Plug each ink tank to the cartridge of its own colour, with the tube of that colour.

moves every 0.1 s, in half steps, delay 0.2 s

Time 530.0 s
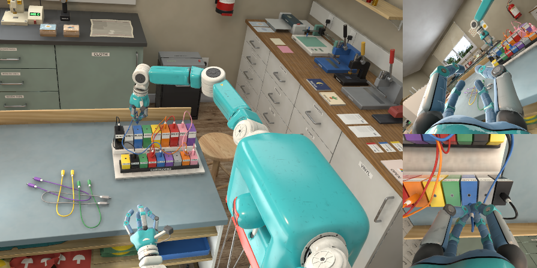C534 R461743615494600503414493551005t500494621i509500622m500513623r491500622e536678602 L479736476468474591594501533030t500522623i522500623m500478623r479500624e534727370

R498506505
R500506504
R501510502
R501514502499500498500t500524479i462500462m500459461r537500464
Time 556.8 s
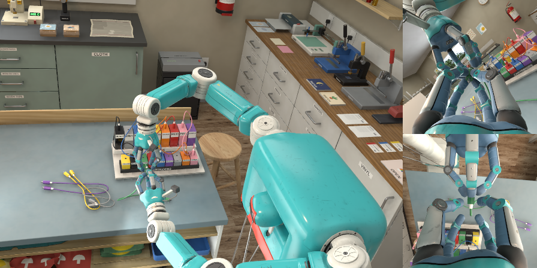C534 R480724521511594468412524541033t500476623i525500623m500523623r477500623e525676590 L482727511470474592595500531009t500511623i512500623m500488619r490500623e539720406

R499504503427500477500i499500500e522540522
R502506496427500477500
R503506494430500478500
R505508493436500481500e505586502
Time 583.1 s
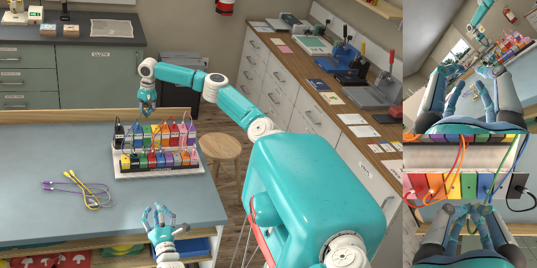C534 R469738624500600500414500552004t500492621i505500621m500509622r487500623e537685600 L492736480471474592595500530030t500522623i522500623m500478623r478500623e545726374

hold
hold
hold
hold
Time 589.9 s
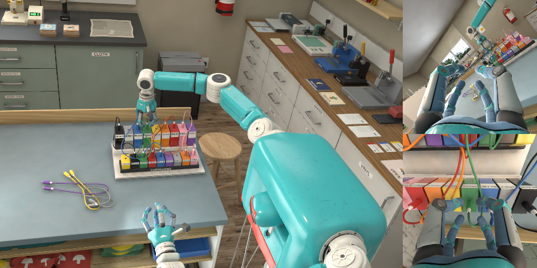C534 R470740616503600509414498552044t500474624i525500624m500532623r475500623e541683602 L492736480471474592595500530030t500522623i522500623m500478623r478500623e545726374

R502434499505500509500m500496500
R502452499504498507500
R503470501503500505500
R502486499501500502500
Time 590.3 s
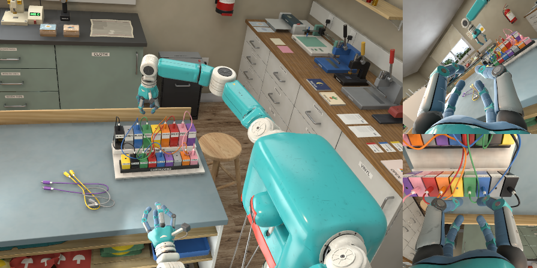C534 R470725616498599513415491551039t500474624i526500624m500527623r474500623e544677603 L492736480471474592595500530030t500522623i522500623m500478623r478500623e545726374

hold
hold
hold
B503500500
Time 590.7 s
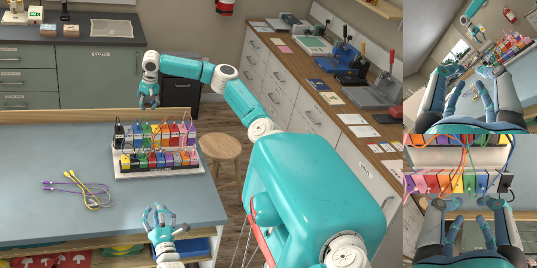C534 R470722616496599514415490551039t500474624i526500624m500526623r474500623e544676603 L492736480471474592595500530030t500522623i522500623m500478623r478500623e545726374

B512500500
B523500501
B535500501
B546500502
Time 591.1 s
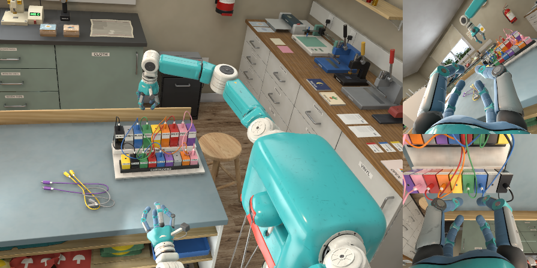C534 R468722616496599514415489551039t500474624i526500624m500526623r474500623e539676601 L490735480471474592595501530030t500522623i522500623m500478623r478500623e540726372

B553500503
B559500503
B563501504
B564501504
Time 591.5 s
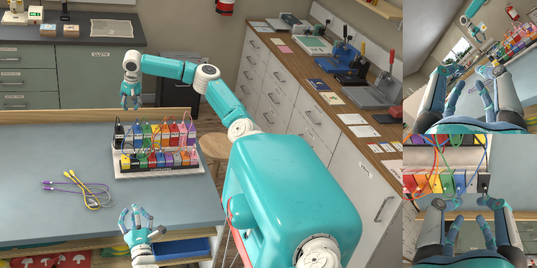C534 R446722610496599514415490551039t500474624i526500624m500526623r474500623e517676596 L468736475470474592595500531030t500522623i522500623m500478623r478500623e518726367

B560501501
B555501500
B547501499
B538501498
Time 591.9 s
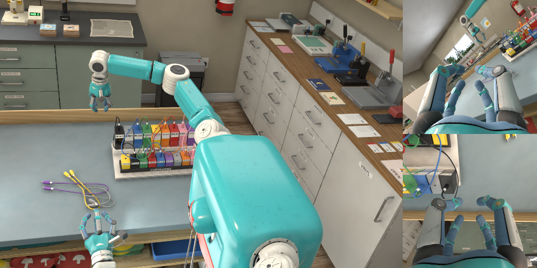C534 R418722602497599514414490550039t500474624i526500624m500526623r474500623e490676589 L442736467469474592595500532030t500522623i522500623m500478623r478500623e494726360

B527501498
B514501498
hold
hold
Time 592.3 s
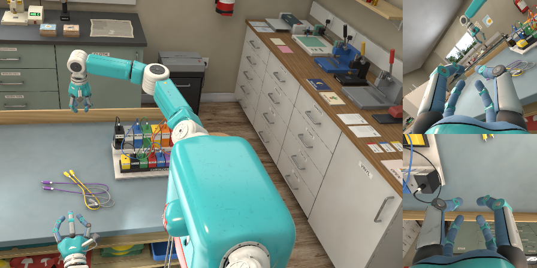C534 R403723599497599514414490550039t500474624i526500624m500526623r474500623e478676586 L427736463469474592595500532030t500522623i522500623m500478623r478500623e483726357

hold
hold
hold
hold
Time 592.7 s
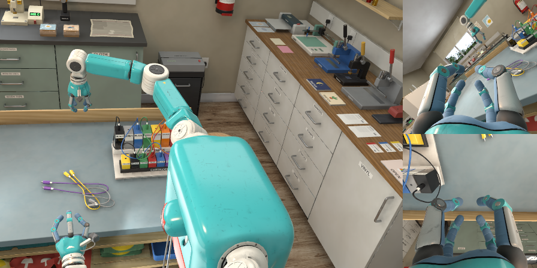C534 R404722599496599514414490550039t500474624i526500624m500526623r474500623e478676586 L428736463469474592595500532030t500522623i522500623m500478623r478500623e482726358

hold
hold
hold
R498508488496512500500 B500500500
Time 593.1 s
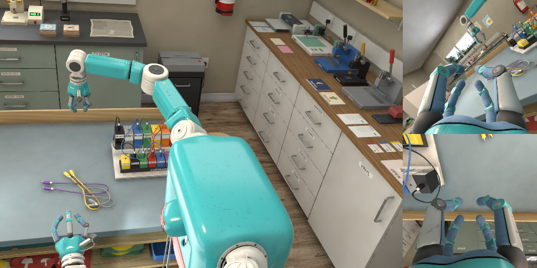C534 R404722599496599514414490550039t500474624i526500624m500526623r474500623e478676586 L428736464469474592595500532030t500522623i522500623m500478623r478500623e482726358

R493522472492528502500
R486538455488546502500
R481550442484560500500
R480556436484568500500
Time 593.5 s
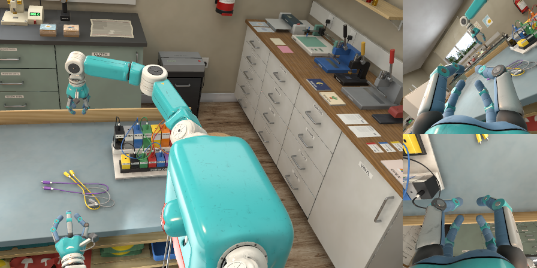C534 R403726595497599510422491562039t500474624i526500624m500526623r474500623e476679586 L428736464469474592595500532030t500522623i522500623m500478623r478500623e482726358

R479558431488572500500
R478558429494572501500
R477558428497572502500
R478560429498572501500
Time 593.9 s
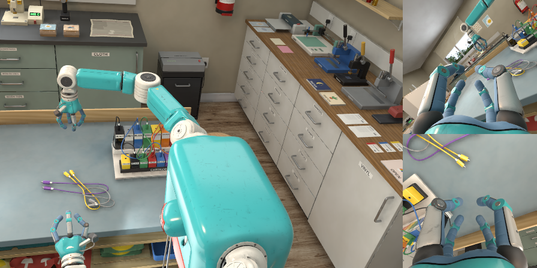C534 R397740578500600501469499595039t500474624i526500624m500526623r474500623e470687583 L428736464469474592595500532030t500522623i522500623m500478623r478500623e482726358

R478560429500574500500
R478558429500574500500
R478556429500572500500e468536468
R480552436501566502500e471530468
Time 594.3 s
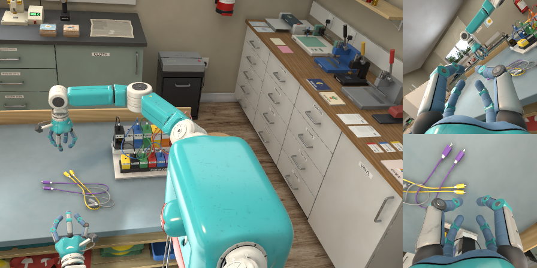C534 R392754563500600500523500597039t500474624i526500624m500526623r474500623e463696577 L428736464469474592595500532030t500522623i522500623m500478623r478500623e482726358

R484546443501558502500
R489534460500544500500
R492520474498530501500
R498508488
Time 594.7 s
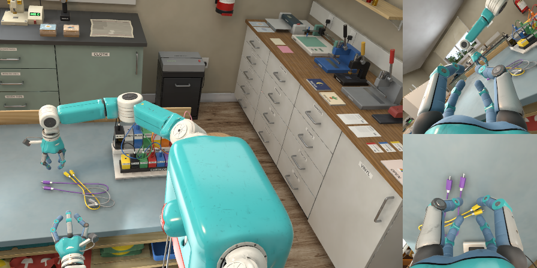C534 R388764550500600500561500579039t500474624i526500624m500526623r474500623e457703571 L428736463469474592595500532030t500522623i522500623m500478623r478500623e482726358

R502502496500504500500
hold
hold
R498510497505504493500
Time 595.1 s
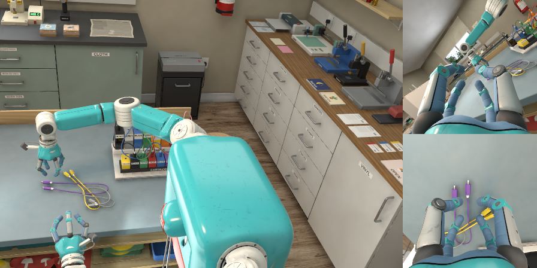C534 R388766549500600500566500575039t500474624i526500624m500526623r474500623e457704570 L428736464469474592595500532030t500522623i522500623m500478623r478500623e482726358

R497528495508508486500
R499544494506506487500
R501550497503504494500
R502542499
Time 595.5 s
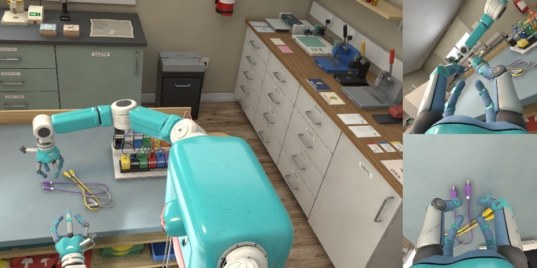C534 R387772548508600504569492572039t500474624i526500624m500526623r474500623e453707564 L428736463469474592595500532030t500522623i522500623m500478623r478500623e482726358

R503530501502502499500
R503514501
hold
Rt500499500
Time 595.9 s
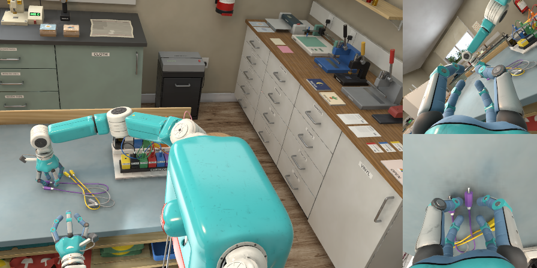C534 R387779547509599504570490571038t500475623i526500624m500526623r474500623e452710561 L428736464469474592595500532030t500522623i522500623m500478623r478500623e482726358

hold
hold
R503498501
Rt500503501i495500500m500495500r504500500
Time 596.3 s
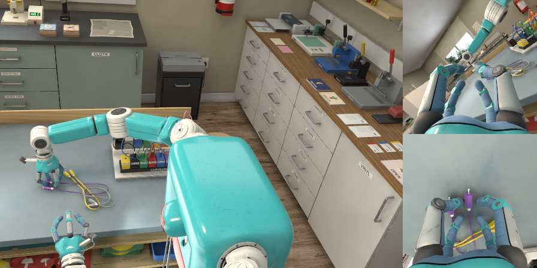C534 R387779547509599504570490571038t500475623i526500624m500526623r474500623e452710561 L428736463469474592595500532030t500522623i522500623m500478623r478500623e482726358

Rt500511501i487500500m500488500r512500500
Rt500512500i487500500m500487500r512500500
R503498501t500503499i495500498m500496499r504500499
Rt500506497i490500495m500491496r509500496
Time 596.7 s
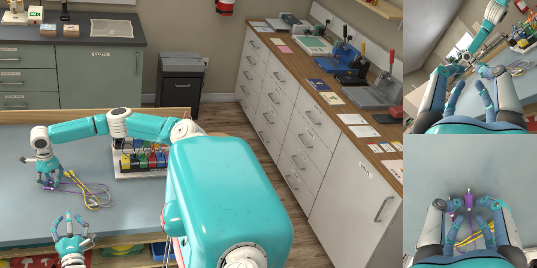C534 R387779547509599505570490571021t500483624i517500624m500518624r482500624e452710561 L428736463469474592595500532030t500522623i522500623m500478623r478500623e482726358

Rt500509495i485500492m500487493r513500493
Rt500512494i484500492m500485492r515500492
Ri484500492
Rt500510495r509500495
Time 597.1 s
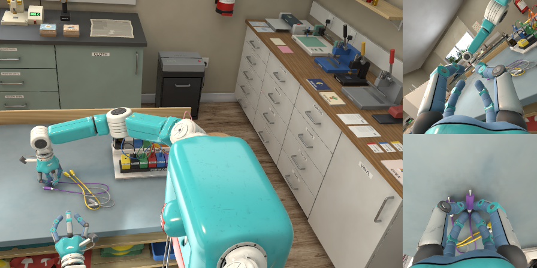C534 R387779547509599505570490571011t500485622i514500622m500509620r490500620e452710561 L428736464469474592595500532030t500522623i522500623m500478623r478500623e482726358

Rm500492495
hold
R500494500
R500476500
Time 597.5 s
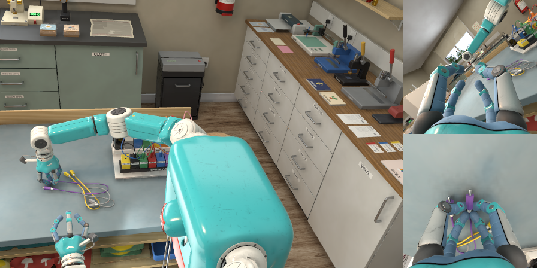C534 R387779547509599505570490571010t500485622i514500622m500508620r491500620e452710561 L428736464469474592595500532030t500522623i522500623m500478623r478500623e482726358

R501452502498498501500
R503426510498492501500
R502408520497486502500
R499404531496478505500
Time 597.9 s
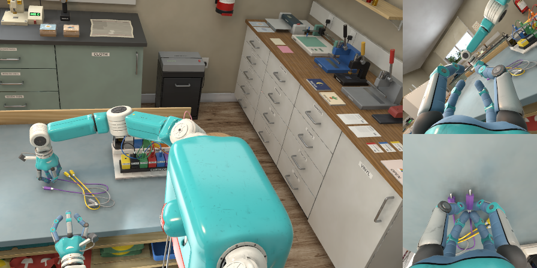C534 R387772548509600504569491572010t500485622i514500622m500508620r491500620e453706564 L428736464469474592595500532030t500522623i522500623m500478623r478500623e482726358

R499406539494470506500
R501410546494466506500e516450528
R501406546497462506500
R502406540498462508500
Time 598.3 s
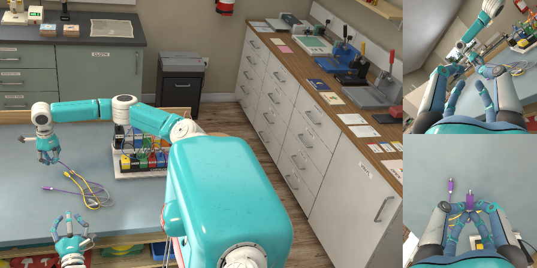C534 R387750556504600502552496585010t500485622i514500622m500508620r491500620e456696570 L428736464469474592595500532030t500522623i522500623m500478623r478500623e482726358

R504404532500462512500
R507402521503464514500
R510400510506464515500
R514398501508464518500
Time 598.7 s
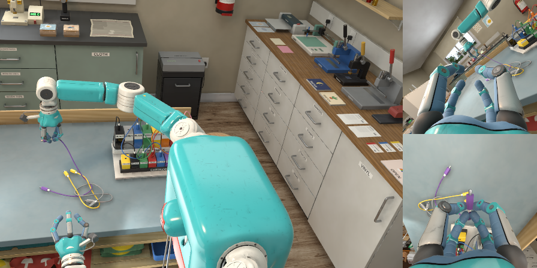C534 R387730563495600502526499597010t500485622i514500622m500508619r491500620e461686576 L428736464469474592595500532030t500522623i522500623m500478623r478500623e482726358

R516400496511464519500
R517398493514464520500
R516400491515464519500
R516400491517466518500
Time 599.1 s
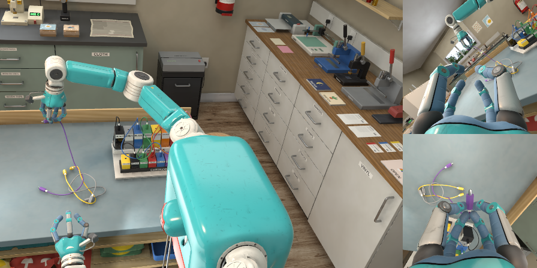C534 R389711563482598506502494600010t500485622i514500622m500508619r491500620e467677580 L428736464470474592595500532030t500522623i522500623m500478623r478500623e482726358

R516402491517466518500
R517400490519466517500e517462502
R519402485520466519500e517466502
R520404475518466520500
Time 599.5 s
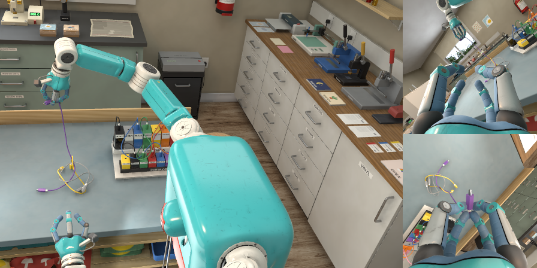C534 R392686561464592513475477594010t500485622i514500622m500508619r491500620e471670581 L428736464469474592595500532030t500522623i522500623m500478623r478500623e482726358

R520406470519466521500
R521408465521468520500
R522410458522468522500
R520412454522470522500
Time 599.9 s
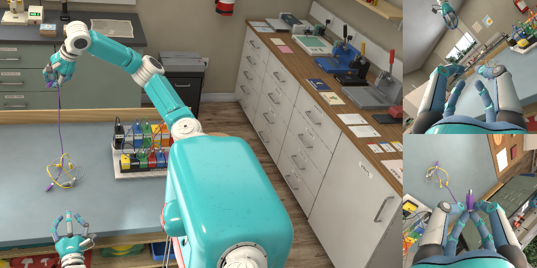C534 R396666555447583515457459581010t500485622i514500622m500508619r491500620e472665580 L428736464469474592595500532030t500522623i522500623m500478623r478500623e482726358

R521414456522470522500
R523414455523472524500
R522414453524474523500e493472483
R521418456525476520500e497466483
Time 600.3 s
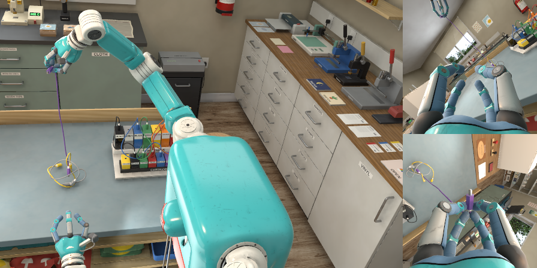C534 R400647545430570514450438561010t500485622i514500622m500508619r491500620e469661577 L428736464469474592595500532030t500522623i522500623m500478623r478500623e482726358

R518426460525478520500
R515442471519484517500
R510460481513490511500
R506478490506494506500
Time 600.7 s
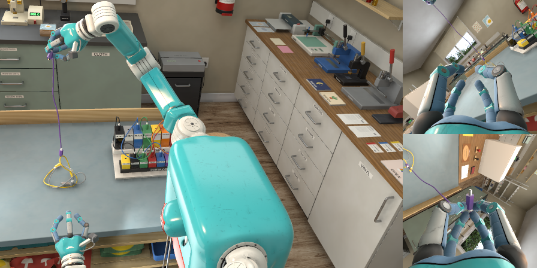C534 R403632536419558513452423542010t500485622i514500622m500508619r491500620e468655573 L428736464469474592595500532030t500522623i522500623m500478623r478500623e482726358

hold
hold
hold
hold
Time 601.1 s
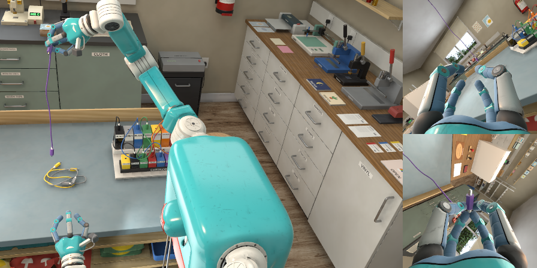C534 R404629534417554512453420537010t500485622i514500622m500508619r491500620e467654572 L428736464469474592595500532030t500522623i522500623m500478623r478500623e482726358

hold
hold
hold
B498500500
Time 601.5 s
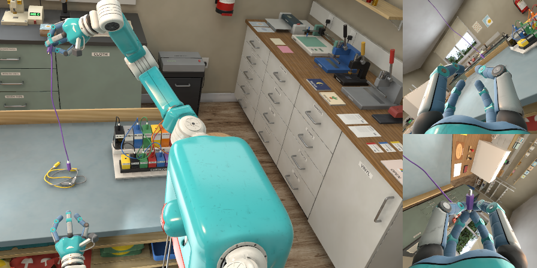C534 R404629534417554512453420538010t500485622i514500622m500508619r491500620e467654572 L428736464469474592595500532030t500522623i522500623m500478623r478500623e482726358

B492500500
B484500500
B475500500
B466500500
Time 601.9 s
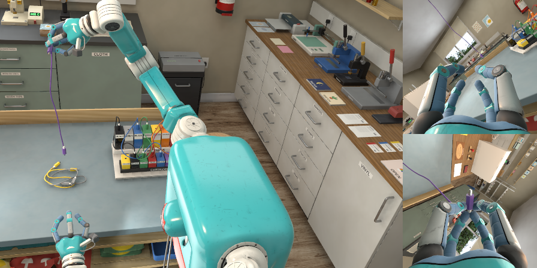C534 R406629535417555512453420538010t500485622i514500622m500508619r491500620e471654573 L431736464469474592595500532030t500522623i522500623m500478623r478500623e486726358

B457500500
B450500500
B444500500
B438500499
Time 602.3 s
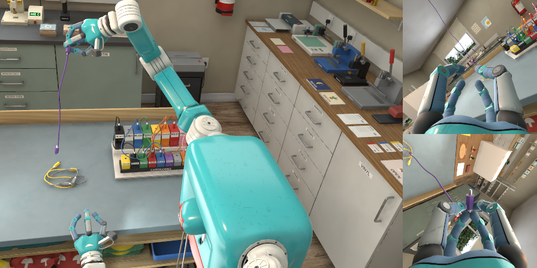C534 R421629539417554512453420538010t500485622i514500622m500508619r491500620e488654577 L446736468469474592595500532030t500522623i522500623m500478623r478500623e503726363

B435500499
B433500499
B431500499
B432500499
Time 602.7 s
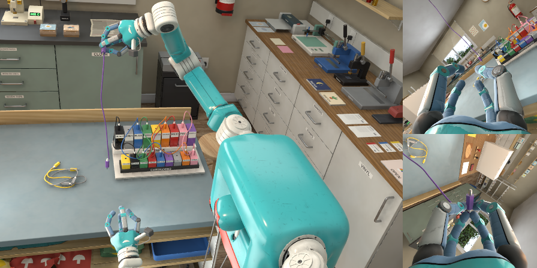C534 R448629546417554512453420538010t500485622i514500622m500508619r491500620e516654584 L472736475469474592595500532030t500522623i522500623m500478623r478500623e530726370

B432500499
B436500499
B440500499
B445500499
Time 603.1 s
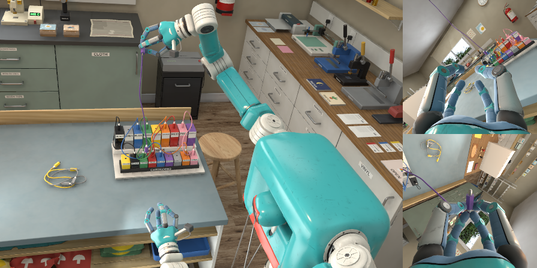C534 R481629554417554512453420538010t500485622i514500622m500508619r491500620e544654591 L505736483470474592595501532030t500522623i522500623m500478623r478500623e559726377

B452500499
B459500499
B466500499
B475500499
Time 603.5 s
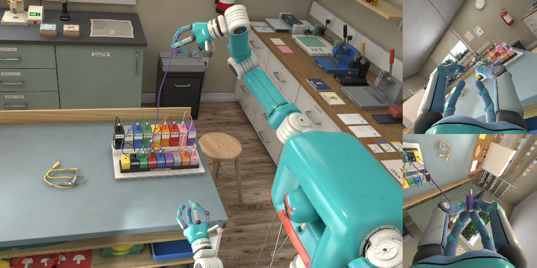C534 R500629558417554512453420538010t500485622i514500622m500508619r491500620e565654596 L524736487470474592595501532030t500522623i522500623m500478623r478500623e579726382

B485500499
hold
hold
hold
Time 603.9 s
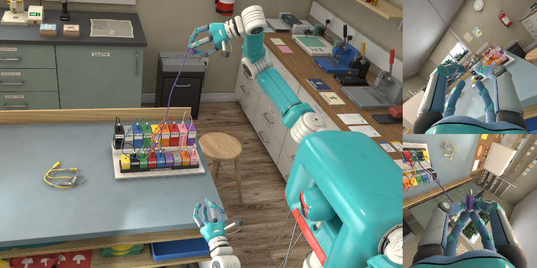C534 R509629561417554513454420538010t500485622i514500622m500508619r491500620e572654598 L533736490470474592595501532030t500522623i522500623m500478623r478500623e586726383

hold
hold
hold
hold
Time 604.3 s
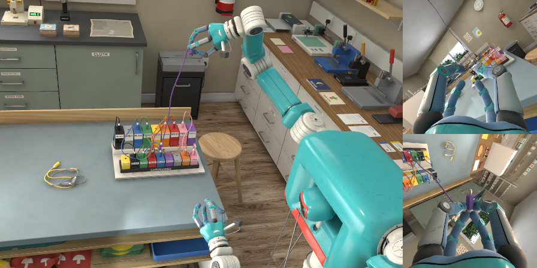C534 R509629561417554513453420538010t500485622i514500622m500508619r491500620e572654598 L532736490470474592595500531030t500522623i522500623m500478623r478500623e586726384

hold
hold
R505516488498498497500e506502506
R504542475494498494500e511504512
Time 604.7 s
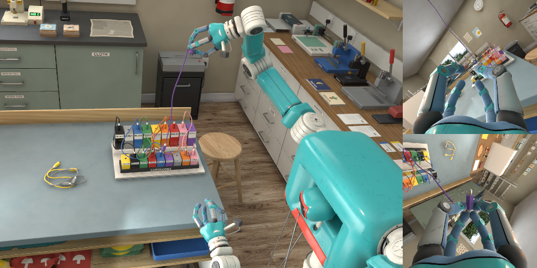C534 R508629561417554513453420538010t500485622i514500622m500508619r491500620e572654598 L532736490470474592595500531030t500522623i522500623m500478623r478500623e586726384

R504570459491496489500e509510511
R506588446488494484500
R509600442486496480500
R511606446487496477500
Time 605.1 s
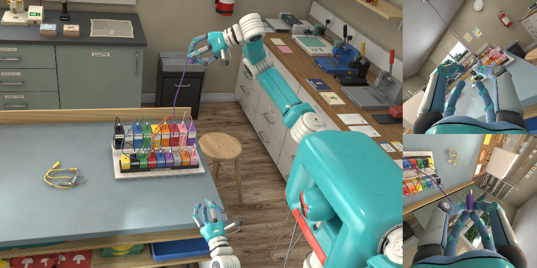C534 R509643552421561507446426541010t500485622i514500622m500508619r491500620e573656600 L532736490470474592595500531030t500522623i522500623m500478623r478500623e586726384

R513608454490496471500
R515610462494496465500 L500496504
R515612471497498458500 L494492522
R513614479500500456500 L485486543
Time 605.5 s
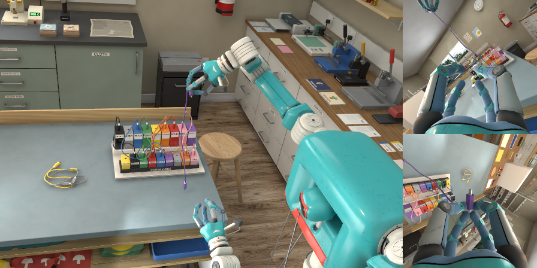C534 R511665542433575501433440544010t500485622i514500622m500508619r491500620e570662600 L532736490470474592595500531030t500522623i522500623m500478623r478500623e586726384

R509618488506502458500e474528487 L474476572
R504618500514504460500 L467470592500498500500
R499618507521504460500 L468468597
R499616510525504463500e463534471 L471472586
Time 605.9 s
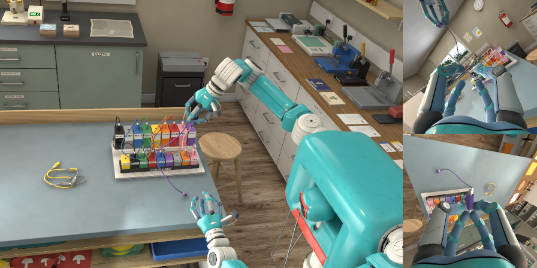C534 R514691538460592503418463544010t500485622i514500622m500508619r491500620e564669598 L528732502470474592595500531030t500522623i522500623m500478623r478500623e581724398

R498606505524506466500e466522469 L478478563
R502590499521506472500e467518466 L487486542
R508558482512502484500e476504470 L493492520
R512524472504500495500 L498496505
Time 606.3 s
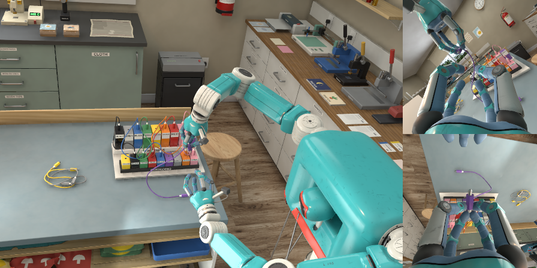C534 R514719540490597523411480542010t500485622i514500622m500508619r491500620e556675591 L522727519469474592595500532030t500522623i522500623m500478623r478500623e579720414

R510504478
hold
hold
hold
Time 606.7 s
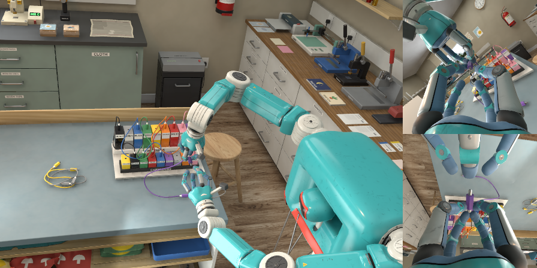C534 R516722536492596525411481542010t500485622i514500622m500508619r491500620e554674587 L521727519469474591595500532030t500522623i522500623m500478623r478500623e579720415

hold
hold
hold
hold
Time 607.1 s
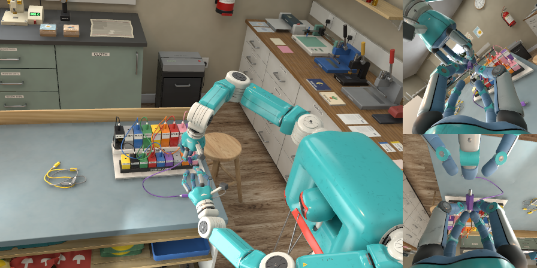C534 R516722536492597525411482542010t500485622i514500622m500508619r491500620e554675587 L521727519469474591595500532030t500522623i522500623m500478623r478500623e579720415

R511498482497498499500 L504496500
R519502464496496498500
R519504457496496498500 L504496500500498500500
R516506463
